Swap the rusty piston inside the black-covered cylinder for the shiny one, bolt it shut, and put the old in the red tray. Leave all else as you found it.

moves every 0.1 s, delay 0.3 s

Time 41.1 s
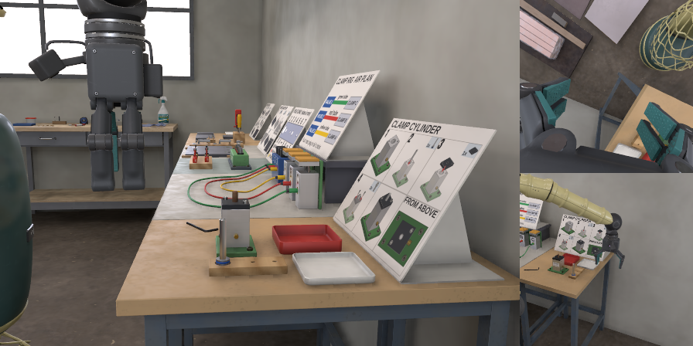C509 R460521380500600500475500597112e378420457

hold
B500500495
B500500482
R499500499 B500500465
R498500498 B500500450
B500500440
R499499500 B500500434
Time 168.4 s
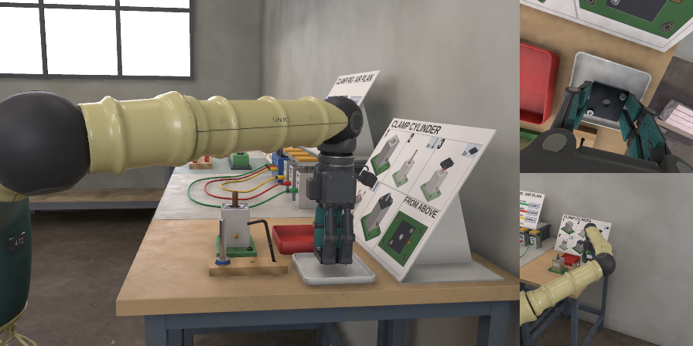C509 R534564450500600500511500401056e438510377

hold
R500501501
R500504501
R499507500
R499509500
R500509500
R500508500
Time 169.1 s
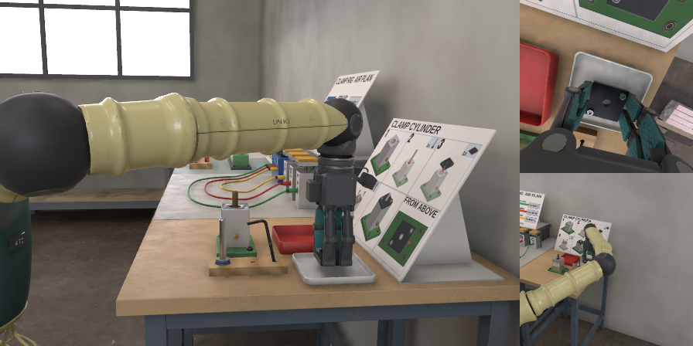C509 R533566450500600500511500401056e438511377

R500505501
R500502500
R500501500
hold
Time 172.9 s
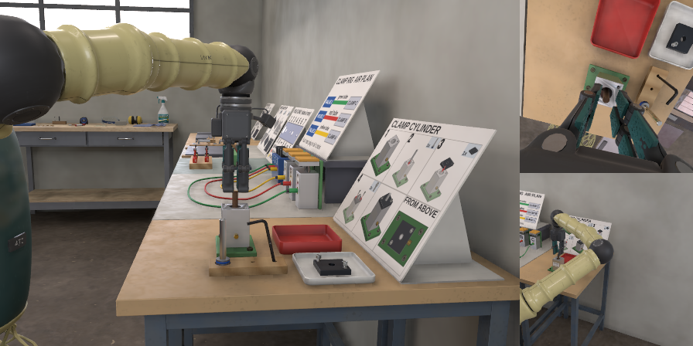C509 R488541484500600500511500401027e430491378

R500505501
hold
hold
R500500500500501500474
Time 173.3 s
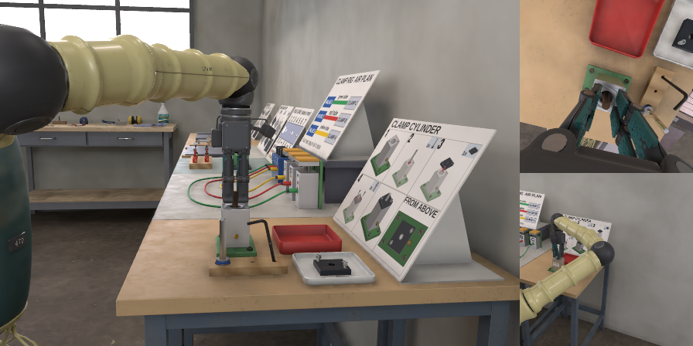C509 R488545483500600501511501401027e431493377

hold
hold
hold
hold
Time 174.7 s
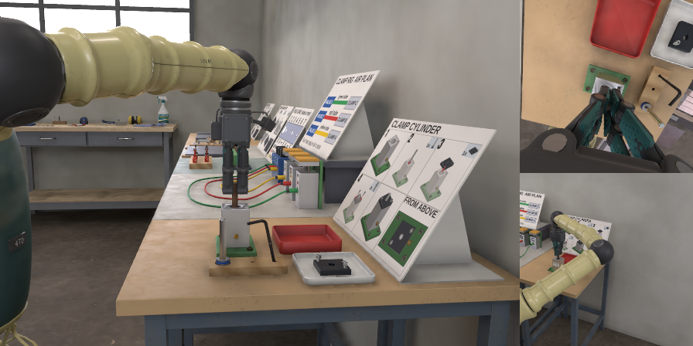C509 R488538483500600501510501401005e430490378

R501478501
R507486502
R516496503
R529503505e513506516
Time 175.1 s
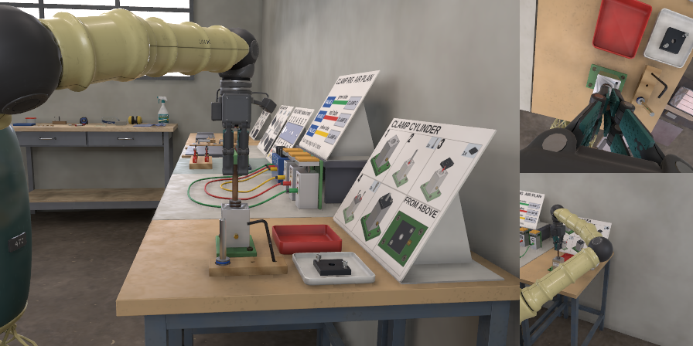C509 R488529483500600501510501400005e428486380

R540508508e518510521
R547516509e520513525
R549522509e520515526
R547526508e520517525
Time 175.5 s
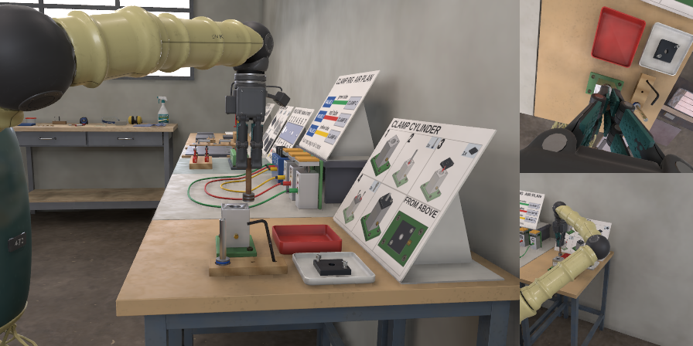C509 R500529485499600501510501400005e433488387

R542526508e518517523
R531520506
R521513504
R510505502
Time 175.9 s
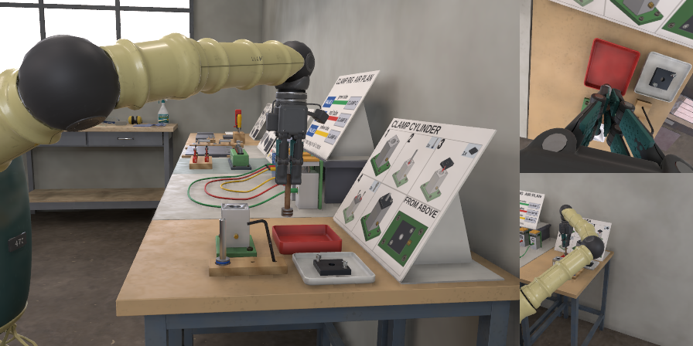C509 R522541489499600501510501400005e442495398

hold
hold
hold
hold
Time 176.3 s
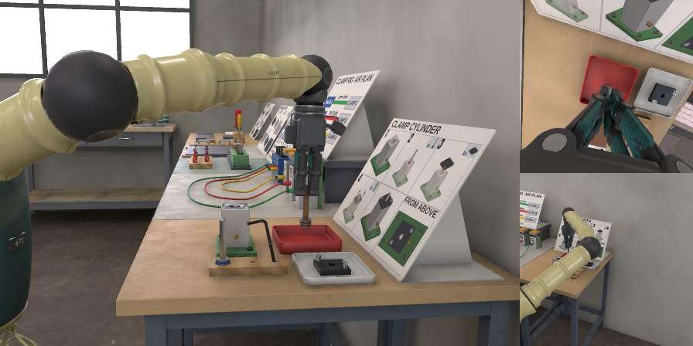C509 R526543489500600501510501400005e445497401

R500503500
R500506500
R500512500
R499516500
R499516500
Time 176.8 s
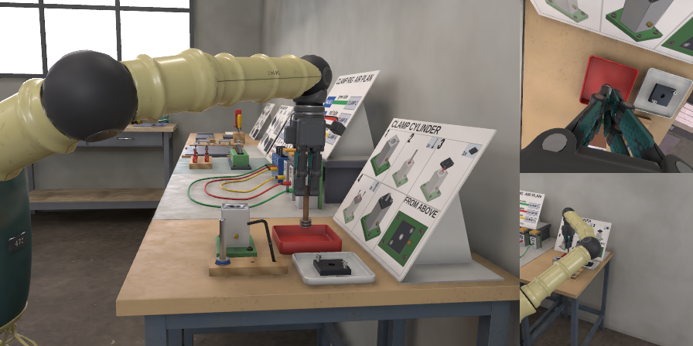C509 R526544489500600501510500400005e445498401

R500513500e502509496
R500508500
R500504500
hold
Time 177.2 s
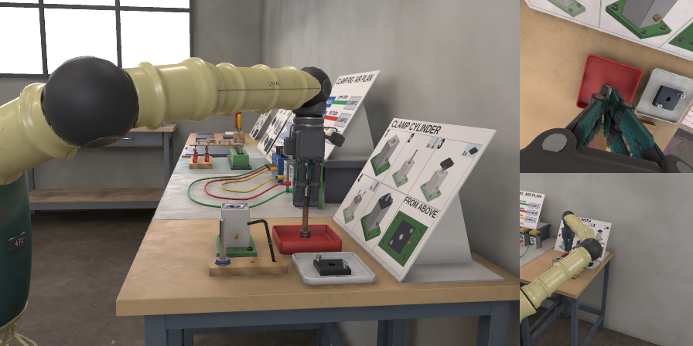C509 R526551489500600500510500400005e445501400

hold
R500501500500499500530
hold
hold
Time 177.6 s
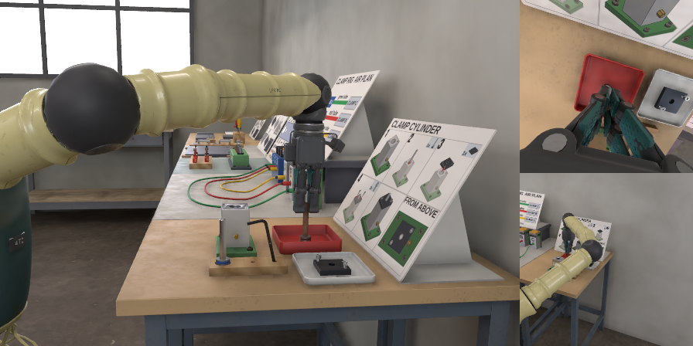C509 R526552489500600501510501400005e446501399

hold
R499499501
hold
R500497500
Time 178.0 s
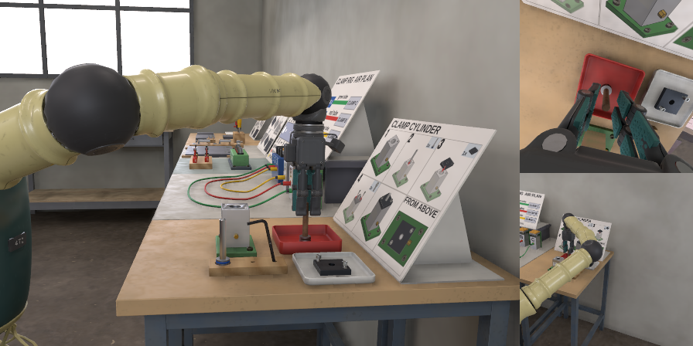C509 R526552489500600501511501401036e446502399

R500494500
R499488499
R496482497
R490480491
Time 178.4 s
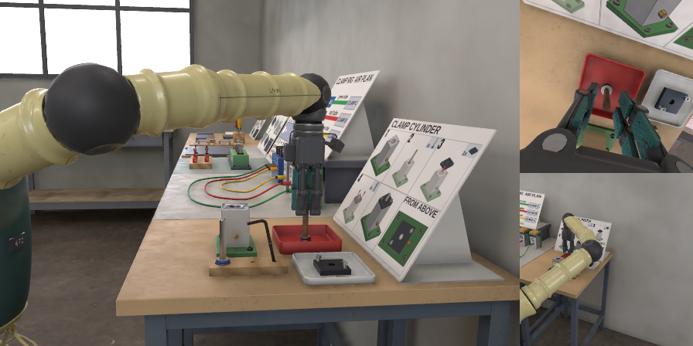C509 R526552489500600501511501401036e445501400

R482484483e488493478
R473489474e484496466
R467493467e479497458
R463495464e475497455
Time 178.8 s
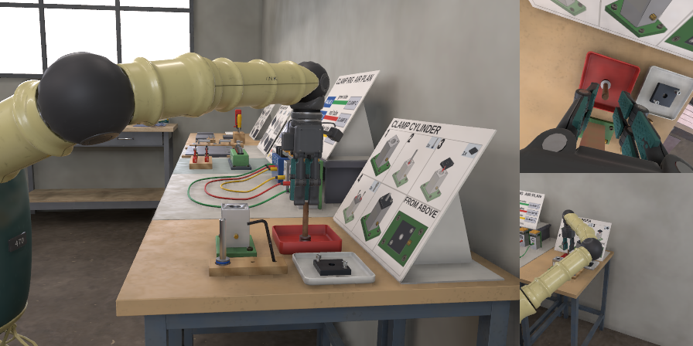C509 R521544485500600501511501401036e442497395

R462497463e473499455
R462498463e472500457
R462499463e471502458
R463500465e471503461
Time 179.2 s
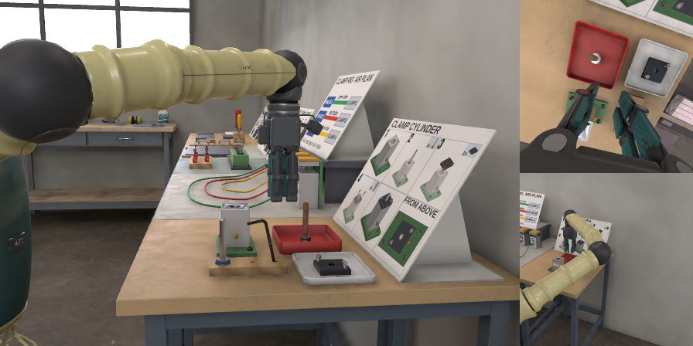C509 R506542471501600501511501401036e431496376

R466500467e472504464
R472501473
R480502482
R489502490
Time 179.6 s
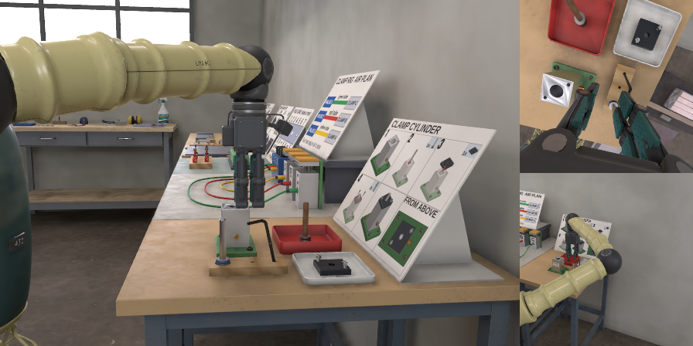C509 R490541455501600501511501401036e418497359

hold
R499500500
hold
hold
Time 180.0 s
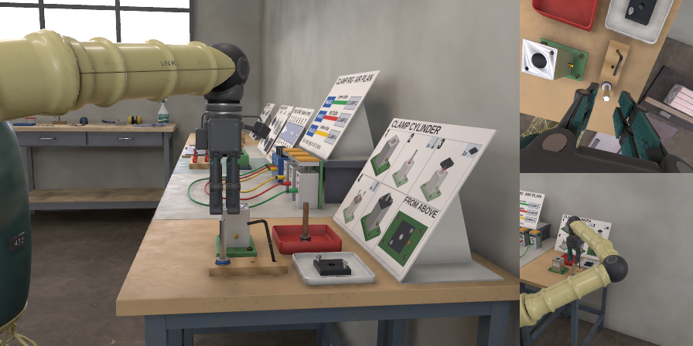C509 R484542450501600501511501401036e413498353

hold
R500503500500500500490
R499507501
R499511501
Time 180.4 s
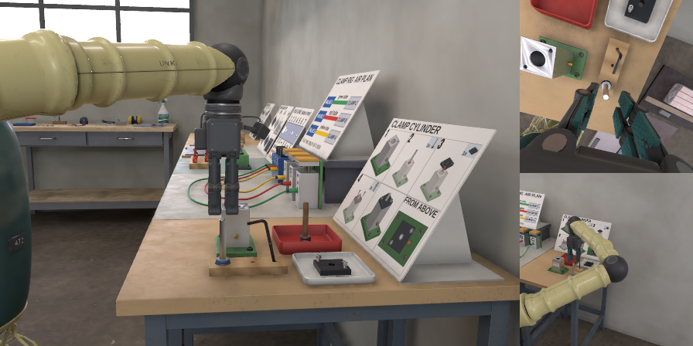C509 R484542450500600501511500401036e413498353

R499514501
R499515501e502509497
R499513501
R500509500
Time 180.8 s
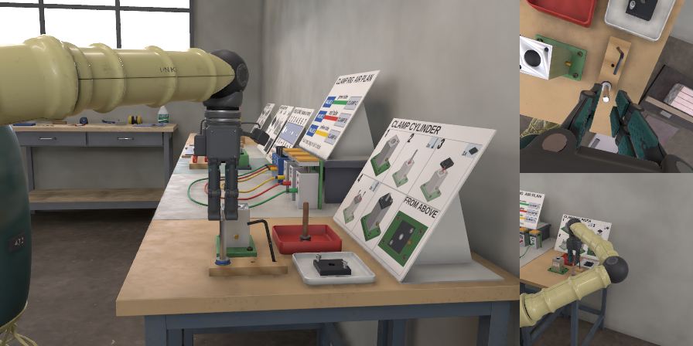C509 R484547450500600500511500401026e414499353

R500505500
hold
hold
R500499501500500500474
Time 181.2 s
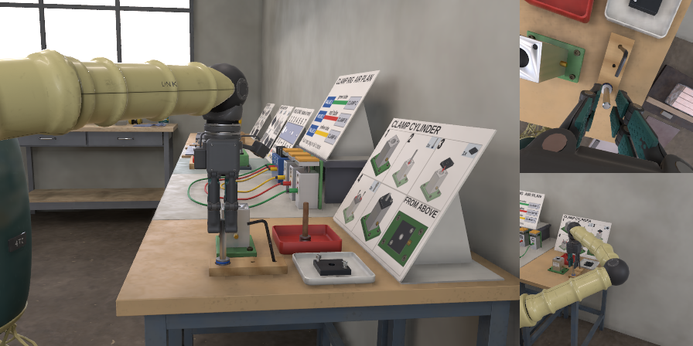C509 R484551450500600500511500401026e414501352

hold
hold
hold
hold
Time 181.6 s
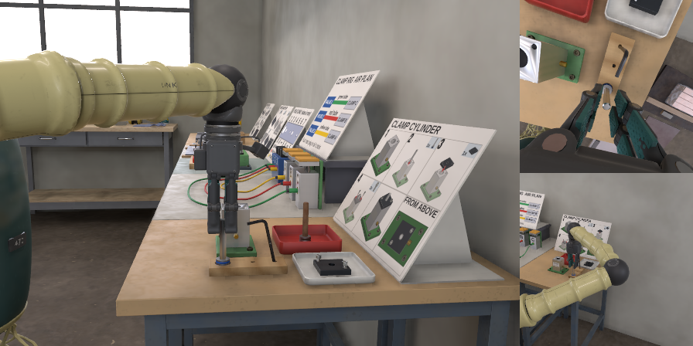C509 R484551450500600500511500401005e414501352

hold
R500497500
R500494500
R500489501
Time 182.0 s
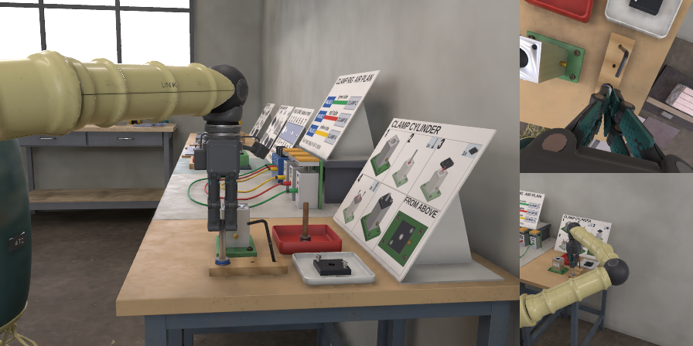C509 R484551450500600501511500401005e414501352

R500487502
R500486506
R501485511
R503479522e511490517
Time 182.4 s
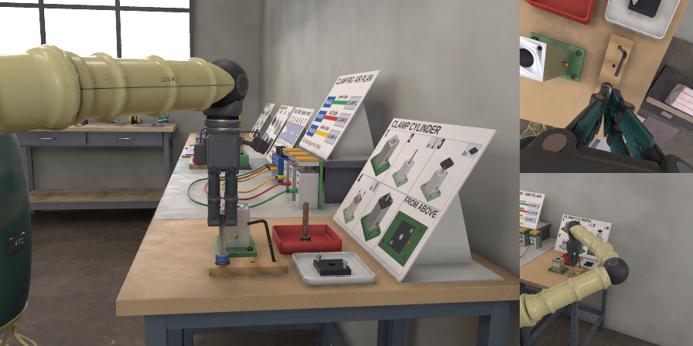C509 R484547451500600501511501401004e414499353

R504472532e515486525
R505468539e517480532
R504469543e517479535
R505477544e517482536
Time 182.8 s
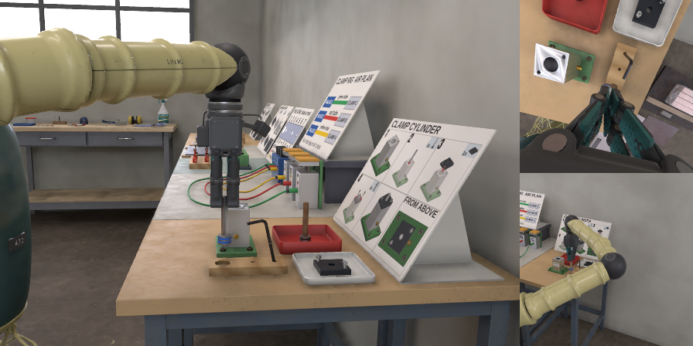C509 R485538459500600501511501401004e418495360

R505487542e516487534
R504493533e513493525
R502497522
R501500510
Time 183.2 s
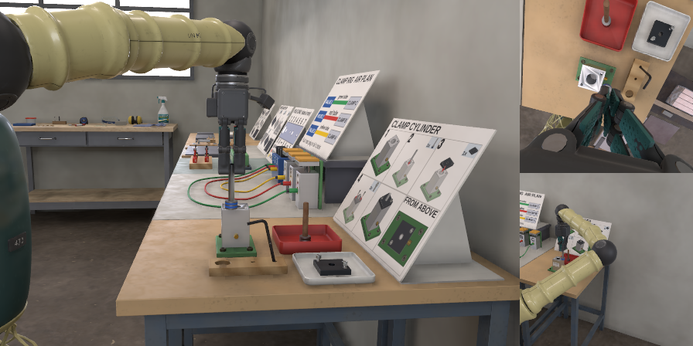C509 R488528479500600500511500401004e426487376

hold
hold
hold
hold
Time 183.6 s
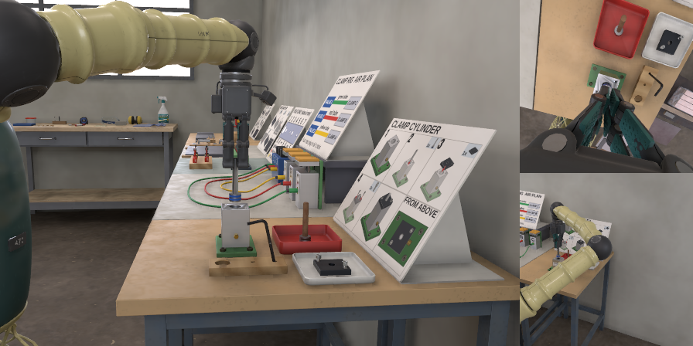C509 R488528483500600501511501401004e428486380

R500501500
R500503500
R499505501
R499506501
R500506500
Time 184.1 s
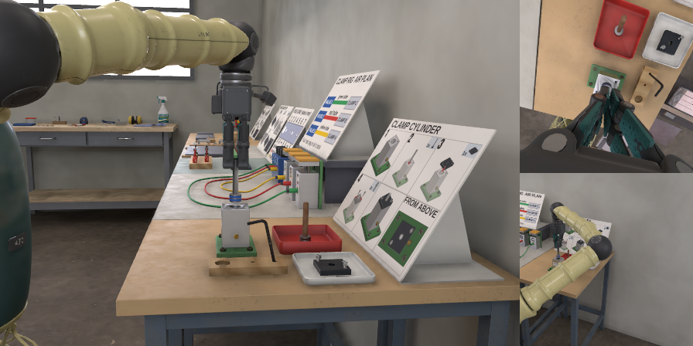C509 R488528483500600501511501401004e428486380

R500506500
R500505500
R500503500
R500501501
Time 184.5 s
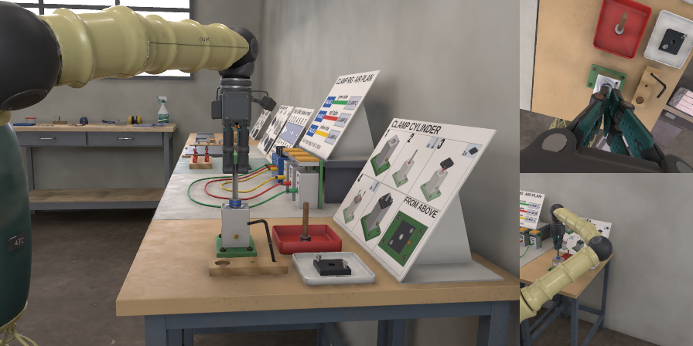C509 R488531483500600501511501401004e429487379

hold
hold
hold
R500503500
R500507500
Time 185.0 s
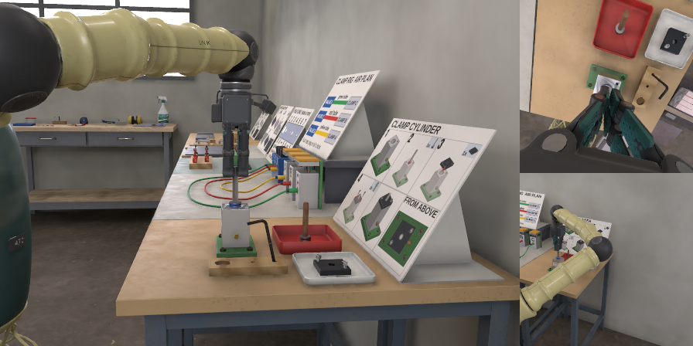C509 R488532483500600501511501401004e429487379

R500512500
R499516500e503509497
R499519500
R500519500
R500515500
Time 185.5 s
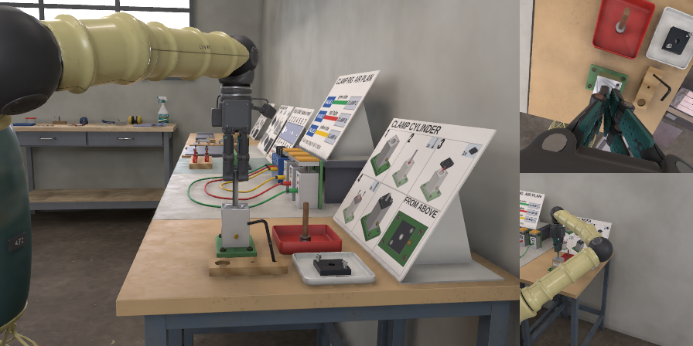C509 R488536483500600501511501401004e430489379

R500511500
R500507500
R499504501
hold
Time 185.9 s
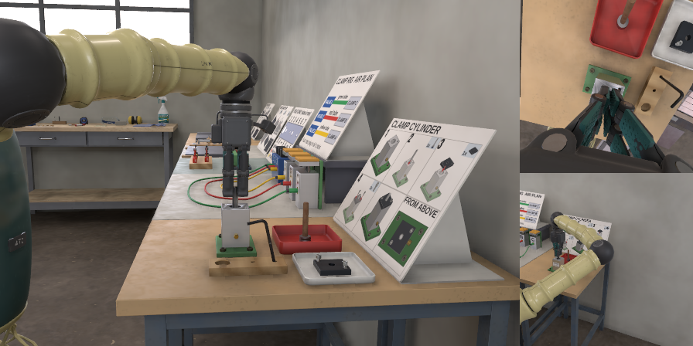C509 R488544483500600501511501401004e430492378

hold
R500501500
hold
R500501500500500500530
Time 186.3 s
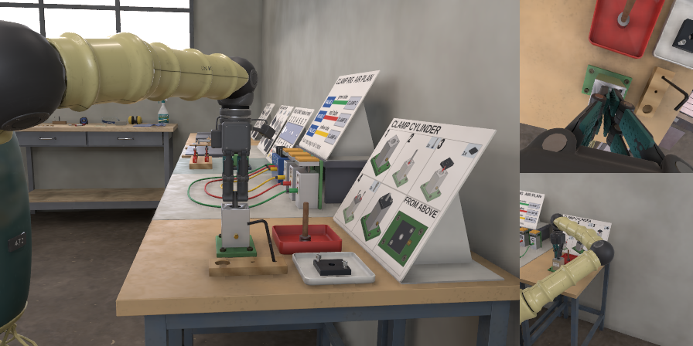C509 R488545484500600501511500401004e430492378

hold
hold
hold
hold
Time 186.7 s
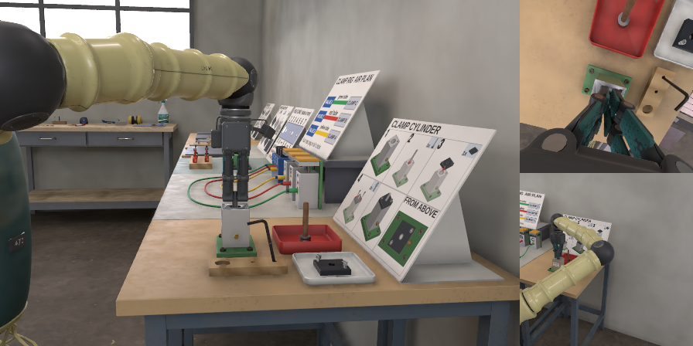C509 R488545483500600501511501401034e430492378

R500495501
R501490500e500499501
R504484497e499498500
R510483492
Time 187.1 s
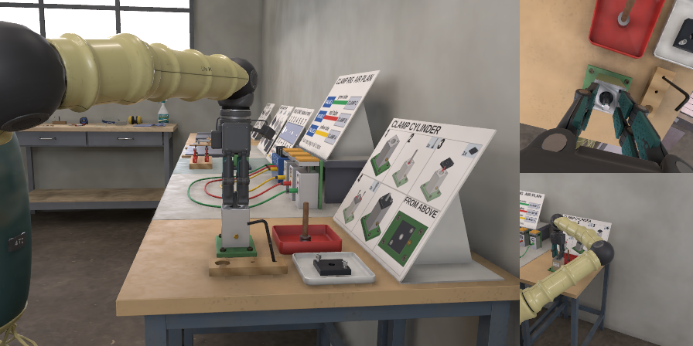C509 R488545483500600501511501401036e430492378

R522486485
R532494478500500500538
R540502472e504511497
R543507469e506515497
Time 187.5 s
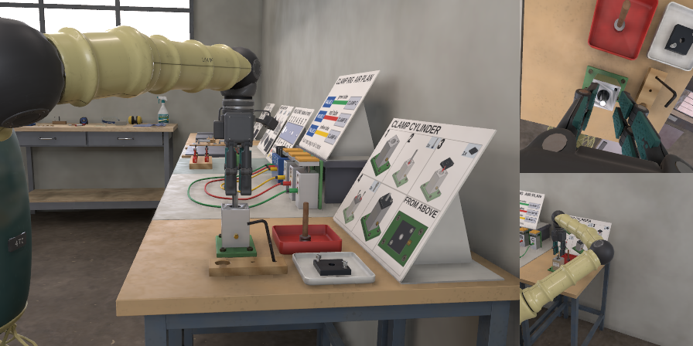C509 R493538480500600501511501401036e430491378

R544511469e507514499
R544514470e507514500
R540521472e508516501
R537529474e509518501
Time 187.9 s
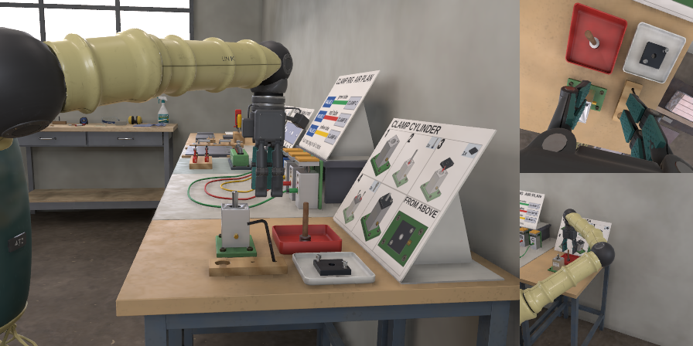C509 R511540467500600501511501401074e432496377

R532534477e509519500
R528534481e508519500
R520527486
R513518491
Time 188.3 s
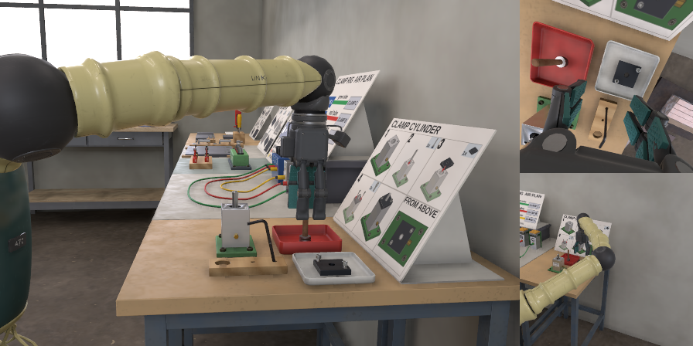C509 R527552455499600501511501401074e436504377

R506507496500500499500
R501502499
hold
hold
